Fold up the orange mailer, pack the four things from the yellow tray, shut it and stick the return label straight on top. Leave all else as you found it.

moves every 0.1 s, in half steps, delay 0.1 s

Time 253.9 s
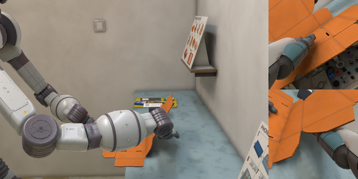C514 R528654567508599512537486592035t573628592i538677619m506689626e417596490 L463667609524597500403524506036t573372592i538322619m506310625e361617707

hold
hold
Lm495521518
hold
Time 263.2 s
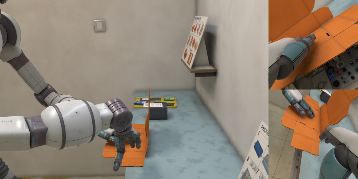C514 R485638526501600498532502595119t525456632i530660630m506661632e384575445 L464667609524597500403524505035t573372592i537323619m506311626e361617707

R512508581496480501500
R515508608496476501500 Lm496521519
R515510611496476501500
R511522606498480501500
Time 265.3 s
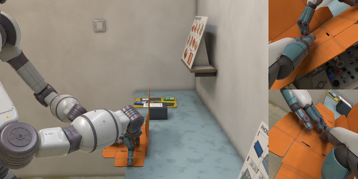C514 R490657572503600500511499599119t521455630i530660630m506662629e403598476 L463667609523597500403523505036t573372592i537323619m506310625e361617707

Rm498496505
R501524502m498496505
hold
L500522507
R501526502m498495505 L504500507m496524521
L506476508498496518500
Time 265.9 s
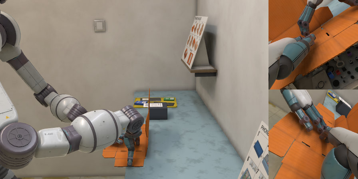C514 R490657572503600501511499599119t521455630i530659630m506661630e403598475 L463667609523597500403523505035t573372592i537323619m506310626e361617707

L484466516m496521518
R500526500 L454468524498496511500e484484533
Rm497495506 L423480533498498504500m499510507e455484548
L407492537498500501500m500503502e432484553
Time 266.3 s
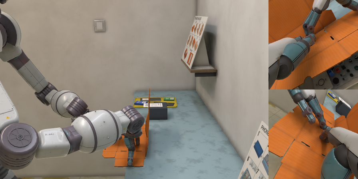C514 R490657572503600501510499599119t522455629i530659630m507661631e403598475 L460660611519598499402519504026t573372592i537323619m503329643e361615710

L398502538499500498500m503486488e418484553
L398502538501500497500m503481484e415478553
Rm497495505 L397504536501500497500m503484485e415472553
L398506535499502496500m501491491e414468551
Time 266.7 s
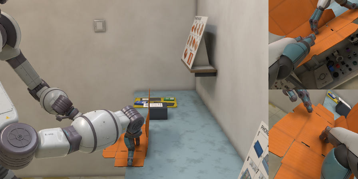C514 R490657572503600501510498599119t522455629i530659630m506661631e403598475 L440658619522598499402522504031t573372592i537323619m505320635e345612721

Rm496495505 L408522528499502491500e413474540
Rt499502501 L423542518500500486500e415486521
L458570499500500476500e427510489
L489594481500500468500e441534460
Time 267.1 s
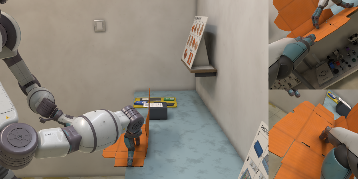C514 R490657572503600501510498599119t521455629i530659630m506661631e403598475 L421662625529596498404529505035t573372592i537323619m506311626e328607730

Rt500502501 L506610469498500465500e455550441
L513604469499500467500e469550436
L544570482500500478500e503538452
L574526496e536522475
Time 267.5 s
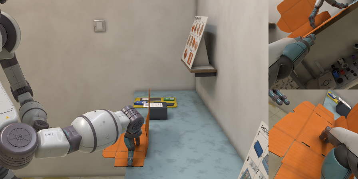C514 R490657572503600501510498599119t521455630i530659630m506661631e403598475 L421681620550587498414550505035t573372592i537323619m506311626e318615720

Rm497495504 L565482504499500506500
L527458504499502513500
L504444502498502516500
L501444502500500517500
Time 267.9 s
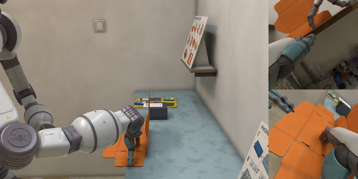C514 R490657572503600501510499599119t522455630i530659630m506661631e403598475 L432680619550587497414550505035t573372592i537323619m506311626e324617718

L506444501501500519500m500498498e532484519
Rm498494505 L513442501502500521500m500496496e541484518
Rt500501501 L519442499502500521500m501494494e549486512
L525442498502500521500m502495494
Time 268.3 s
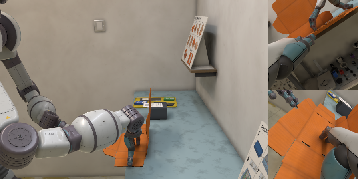C514 R490657572503600501511499599119t521456630i530659630m504661631e403598475 L432669620538592498408538505033t573372592i537323619m505315631e330613722

L534446496501502523500m502496495
Rm501493506 L542450498501502526500i501500500m503495494
R498528497 L549458498503502529500i502501501m503493491
Rm503493506 L555464496504502534500m503492490
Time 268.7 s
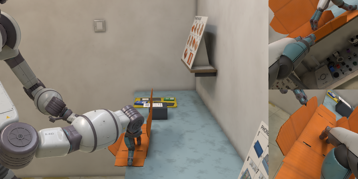C514 R490657572503600501511499599119t522456630i530659630m502662631e403598476 L436658619523597498403523504033t573372592i537322619m505315630e341611722

Rm504492506 L560478496502502532500m502491489e596488481
L558492497502502528500m501494493
Rm505491506 L540500499501502519500m502495495
Lm501496495
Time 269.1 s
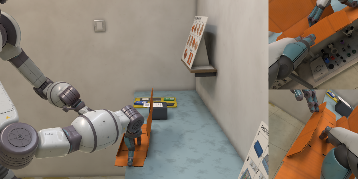C514 R490657572503600501512499599119t522456630i530659630m503662631e403598475 L445653618503600500400503505036t573372592i538323620m507309623e358610719

Rm505490506 Lm501498497
L506504501501500502500m500500499
Rt499501501m505490507 Lm500501501
Lm499502501
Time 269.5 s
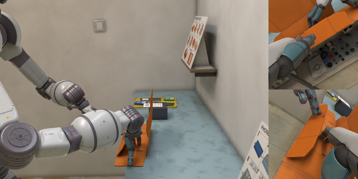C514 R490657572503600501512499599119t522455630i530659630m504662630e403598476 L447652618500600500400500506036t573372592i538323620m508308623e361609718

Rm505489507 Lm499498497
Rt499501501m505489507 L504506502m499502501
Rm506488507 L511504505499502503500m499497495
L516500509499504503500m499502500
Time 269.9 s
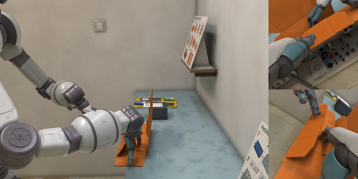C514 R490657572503600501513499599119t521455630i530659630m505662630e403598475 L448652618501600500400501506035t573372592i538323620m507311627e361609718

R493528497 L520500511501504502500m499496492
Rm506487507 L520498511501504502500m499496492
Rm505487508 L514502507m498495492
Rt499502501 Lm499493490
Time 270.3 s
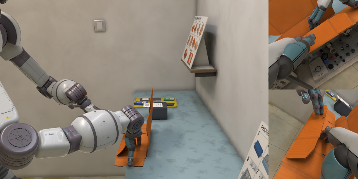C514 R491657572503600501513499599119t521455629i530659630m505662630e403598476 L450651620501600500400501510036t573372592i538323620m507309622e362608719

Rm505487508 L506504501m499498498
Lm499500501
Rm506486508 Lm499502505
Lm499503504
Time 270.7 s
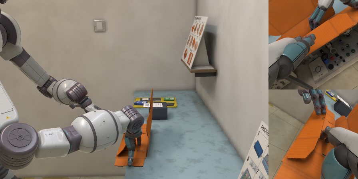C514 R491657572503600501513499599119t521455630i530659630m505662630e403598475 L451651620501600500400501510037t573372592i538323620m506306618e362607720

L503506501m499503504
Rm505485508 L503506501499500503500m499504505
Rt499502502m505485509 Lm500503505
Lm500504505
Rm505484509 Lm500504505
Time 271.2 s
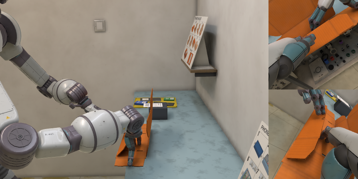C514 R491657572503600501513499599119t521455630i530659630m506662630e403598476 L451651620502600500400502510037t573372592i538323620m506307621e362607720

Rt500503502 Lm500503503
Lm500502503
Lm501503504
hold
Rm505484509 Lm501504505
Rm505483509
Lm500504505
hold
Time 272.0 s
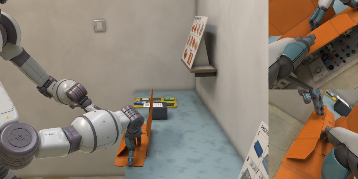C514 R491657572503600501513499599119t521455630i530659630m506661631e403598476 L451651620502600500400502509035t573372592i538323620m506310626e362607720

Lm500503504
L498506501501500502500
L476512504499500491500m500503503
Rm505482508 L453518505497500478500m500503503
Rt499503502m505482509 L440530507496500469500e405506528
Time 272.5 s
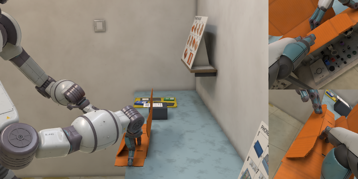C514 R491657572503600501513498599119t522455630i530659630m506661631e403598475 L448652621507600499401507509034t573372592i538323620m506312628e359608721

L440532507497500471500m501500500
Rm505482509 L442506518499500488500m500498498
L443468527500500507500m500497497
L450438534501500519500
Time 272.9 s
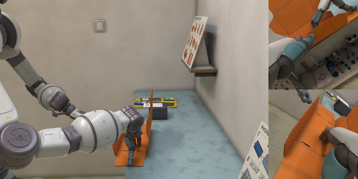C514 R491657572503600501513499599119t521455630i530659630m506661631e403598476 L436654623521598498403521509034t573372592i538323620m507312628e342608726

L455436533502502525500m500499498e516452542
L472456524502502518500
Rm505481509
hold
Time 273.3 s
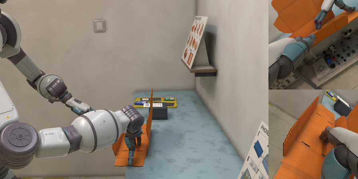C514 R491657573503600501513499599119t521455630i530659630m506661631e403598476 L428643629510600499401510510035t573372592i538323620m507311626e342600734

hold
hold
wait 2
Rm504481509 L506502501
hold
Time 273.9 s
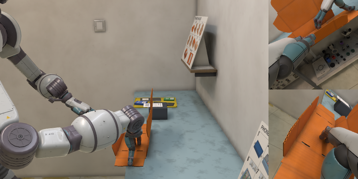C514 R491657573503600501513499599119t521455630i530659630m506661631e403598476 L428643629509600499401509510035t573372592i538323620m507311625e343600734

hold
hold
Lt503502501i498502502m500501502
Lt522522514i494512513m499523519
Lt526556536i489524522m499589526
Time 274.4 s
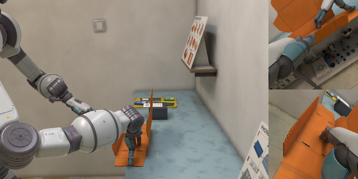C514 R491657573503600501513499599119t521455630i530659630m506661631e403598476 L428643629509600499401509510035t573373592i538324620m507311626e343600734

Lt500590554i488534525m501624485
Lt447607548i490533519m503598449
Lt432583526i495523511m503541449
Rt500503502 Lt445548505i498512505
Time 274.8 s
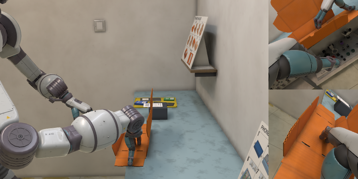C514 R491657573503600501513499599119t521455630i530659630m506661631e403598476 L428643629509600499401509510045t579463648i524359648m507437620e343600734

Rt500503503 Lt474522496m500503491
Lt489510497m500501494
L524500508495498503500t496497500i500503501m500500496
Rt500504503 L565496521486498505500t498491501i500506502
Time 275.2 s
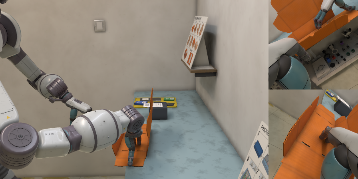C514 R491657573503600501513499599119t521455630i530659630m506661631e403598476 L428643629509600499401509510084t524512652i522371653m508446595e343599734

R494530495m505481510 L599492532479498505500t499488501i500509502e529468521
L610492537476498504500t499489500i500510501e532464522
L611492538475498502500t499489500i499510500e530468519
Rt499504503 L609492540473498504500t500490500i500510500e529474514
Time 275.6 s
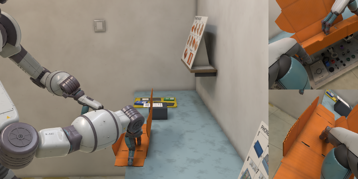C514 R491657573503600501513498599119t522455630i530659630m506660631e403598476 L444642633506599487401507508066t522500654i522381655m508446593e348595737

L608492538473498504500t500489500i500510500e533480509
L611492538475498502500t500489500i500510500e537482504
L612494537475498502500t500490500i500508500
Rt499504503 L612492537475498502500t500498500i500503500
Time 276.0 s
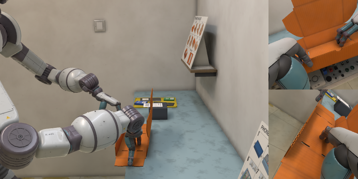C514 R491657573503600501513498599119t522455630i530659630m506661631e403598476 L466640640503595470400505506045t521486654i522396655m508446593e356590739

L611494538475496502500t500499500i499503500
Rm504480509 L610494537475496502500t500502500i499501500
L608496535475496502500t500497499i500507499m500500499
L610494537475498502500t500491499i501511499m500501496
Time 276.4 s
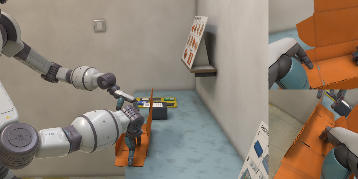C514 R491657573503600501513498599119t522455630i530659630m506660632e403598476 L488638647501589454400503504039t522484654i521403655m508446593e366588736

L610496537475498502500t500491499i501507499
L611496536475496502500t500497500i500495500m500500502e566500462
Rm503482509 L608502531478496503500m500500503
L607508526478496503500m500499502
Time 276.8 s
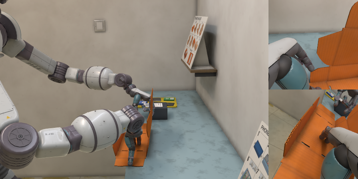C514 R491657573503600501513498599119t521456630i530659630m506660632e403598476 L510636653499579439400501502029t522477653i522410654m508447590e379587730

R493530493m503482508 L597530507484498501500m500499501
L581558481491498501500
L556560469
L527538479
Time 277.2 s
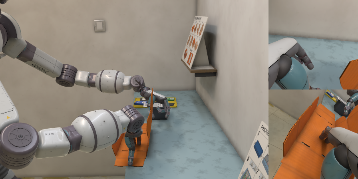C514 R491657573503600501513498599119t521456630i530659630m506660632e403598476 L529640655499570429400499501035t522480653i522404654m508446593e393591715

Rm504483508
R493528493
hold
Rt499503502
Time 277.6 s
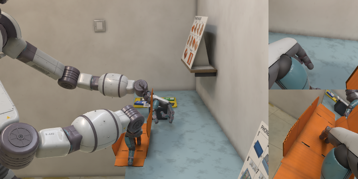C514 R491657573503600501513499599119t521456630i530659630m506660631e403598476 L532645652499571429400499501035t522480653i522404654m508445593e396592710

hold
L502506499
hold
Rm504484509
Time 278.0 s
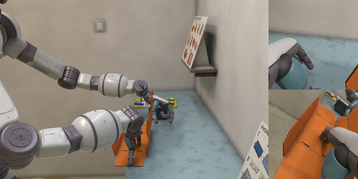C514 R491657573503600501513499599119t521456630i530659630m506660631e403598476 L532645652499571429400499500035t522480653i522404654m508445593e396592710

Rt499502502
hold
L501504494
Rt500502501 L488504479
L471502464496498498500
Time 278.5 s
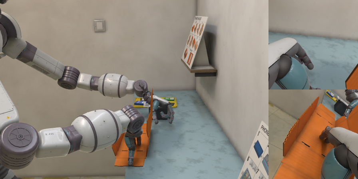C514 R491657573503600501513499599119t521456630i530659630m506660632e403598476 L532645652499571429400499500035t522480653i522404654m508445593e396592710

Rm504484508 L450502476489490498500e443520534
Rt499501501 L437506497480482499500e421524547
R492528496 L435506503476476500500e411530543
L437508492474476498500t500501500e410534532
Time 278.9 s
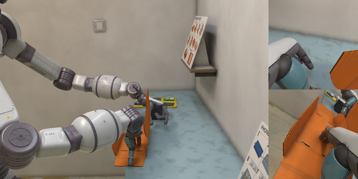C514 R491657572503600501512499599119t521456630i530659630m506660632e403598476 L523644647505566425400501494034t522479653i522404654m508445593e386596716

L445504479473474496500e420534518
Rt500501501 L453506467472474495500t500503500e430538504
L466506453474478494500
L478508442479482495500t501504501
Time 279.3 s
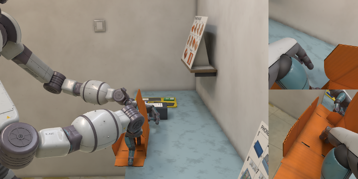C514 R491657573503600501512498599119t521456630i530659630m506660632e403598476 L512644644521552417403500476033t521478653i522404654m508445593e370602721

Rm503485508 L494508441486488497500t501503501
Rt501501501 L501510448492494498500
Rm503486507 L504508471
L503508491500498500500
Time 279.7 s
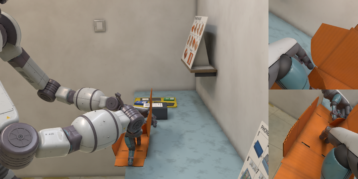C514 R491657573503600501512498599119t521455630i530659630m506660632e403598476 L510645633530542414405500467037t521482654i522404654m508445593e364612712

hold
Lt500499500
Lt500498499i500501500
L502504496t500494499i500504500
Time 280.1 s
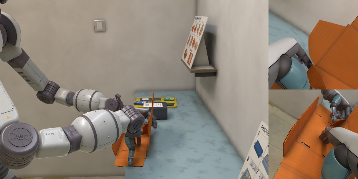C514 R491657573503600501512498599119t521455630i530659630m506659631e403598476 L510645632530542415406500467037t522482654i522404654m508445593e363614710

R493530493t501502501m504487507 L503504493
L503504491i500504500
Rm504487508 L504504492t499497500i500504500
L502504492t499497500i500504500
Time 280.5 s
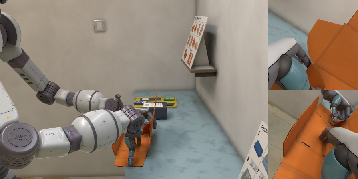C514 R491657573503600501512499599119t521456630i530659630m506660631e403598476 L510646631530542415406500467030t522477653i522407654m508445593e363615709

L502504492t499497500i500504500
L503504491t500497500i500504500
Rt501500500 L503504491t500497500i500504500
L503504491t500502500i500499500
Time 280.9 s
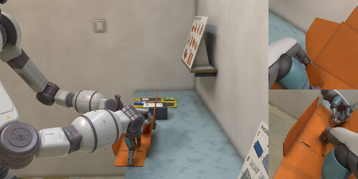C514 R491657572503600501512499599119t521456630i530659630m506660631e403598476 L510646629530542415406500467024t521473653i522412655m508445593e363616708

L503506491t501497500i501504499m500500499
L503506491t501495500i501506499m500501496
Rm503487508 L502504492t501495500
L502504492t500495499i500505499m500500496
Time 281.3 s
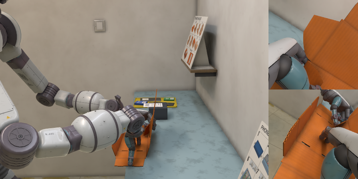C514 R491657572503600501512499599119t521456630i530659630m506660631e403598476 L510646627530542415406500467020t521471653i523415654m509446592e363616706

L503504491t500495499i500505499m500500496
L503504491t500494499i501506499m500500496
L503502493t500495499m500500496
Lt501494499i501506499
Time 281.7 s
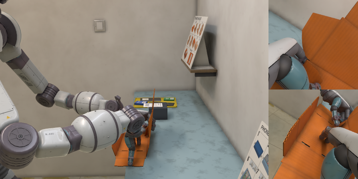C514 R491657572503600501512499599119t521456630i530659630m506660631e403598476 L510647627531542415406500466013t522466652i523420653m509446586e363617705

Lt501494499i501506499m500499497
Lt501494499i501507499m500499497
Lt500494499i501508499m500499497
Rt500499500 Lt500494499i501508499
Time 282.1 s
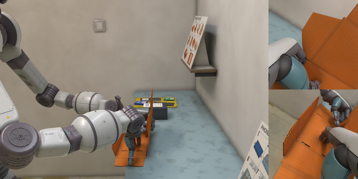C514 R491657572503600501512499599119t522456630i530659630m506660631e403598476 L510647627531542415406500466006t522460651i524424653m509445582e363617705

Lt500495499i501508498m500500498
Lt500495499i501508498
Rt500501500 Li501508498
Rt500501500 Lt500496499
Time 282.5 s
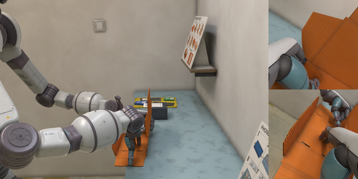C514 R491657572503600501512498599119t521455630i530659630m506660631e403598476 L510647627531542415406500466000t522456651i524428653m509445580e363617705

Lt500495499i501508498
Rm503488507 Lt500496499i501506498
L502500503t500498500i500502500
L500498514t500501500i500499500
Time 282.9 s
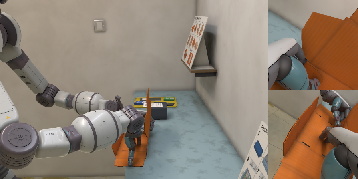C514 R491657572503600501512498599119t521455630i530659630m506660631e403598475 L510647627531542415406500466000t522456651i524428653m509445579e363617705

L501496523
L500496529500502500500t500501500i500499500
L500498529t500501500
Rt501501501 L501498530t500503500i499498500
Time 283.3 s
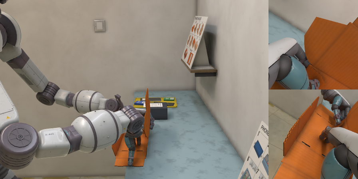C514 R491657572503600501512498599119t521455630i530659630m506661631e403598476 L510645630530542414406500467002t522458651i524426654m509445579e363615709

L502498535503502501500t500509501i499493500m500500502
L503494544504506502500t500515501i498486500m500503505
L503488561507508503500t500520501i497481500m500501509
L497480574507508503500t500514501i498486501
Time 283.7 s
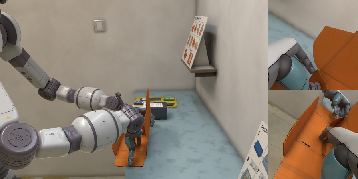C514 R491657572503600501512498599119t521455630i530659630m506660631e403598476 L510644637528543414405500469015t521467652i523418654m509446582e365609717

L477474576508504504500m500499507e480446567
L451470567508500504500t500501500i500499500m500499505
R492528496t500502501 L423472547509496503500
L406478530512496504500
